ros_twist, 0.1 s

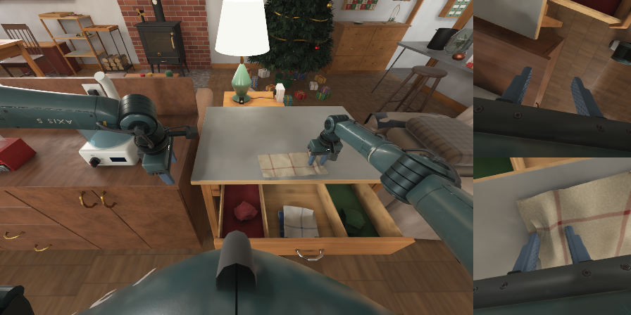R 627 -345 775, 9 -1 -100, -7 100 -2, 40. L 438 188 941, 21 2 -98, -97 -10 -21, 62. Base. Head 0 45. Camera 110 0 1320, 71 0 -71, 0 -100 0

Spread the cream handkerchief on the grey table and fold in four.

right_twist: {linear: {x: 0.000, y: 0.000, z: 0.000}, angular: {x: 0.00, y: 0.00, z: 0.00}}
right_gripper: {position: 0.041}
left_twist: {linear: {x: 0.000, y: 0.000, z: 0.000}, angular: {x: 0.00, y: 0.00, z: 0.00}}
left_gripper: {position: 0.062}
cmd_vel: {linear: {x: 0.000, y: 0.000}, angular: {z: 0.00}}
head: {pan: 0.00, tilt: 0.00}
